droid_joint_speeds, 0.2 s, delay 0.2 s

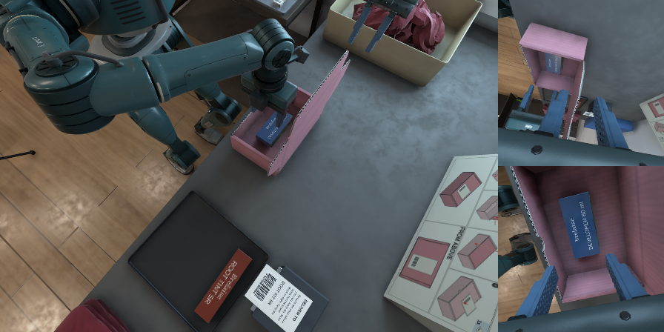R joints 105 15 -105 84 -74 80 -24, 484 -26 119, 0 0 -100, 100 1 0, 62. L joints 97 43 -89 63 131 -82 -68, 575 207 206, 0 -67 -74, 100 3 -2, 34. Torso joints 320. Base. Camera 665 -313 652, -24 27 -93, 80 60 -3

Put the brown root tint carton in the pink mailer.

[0.05, 0.69, -0.04, 0.35, -0.10, 0.07, -0.32, 0.43, 0.00, 0.00, 0.00, -0.01, 0.00, 0.00, 0.00, 0.69, 0.000, 0.000, 0.000, 0.00]
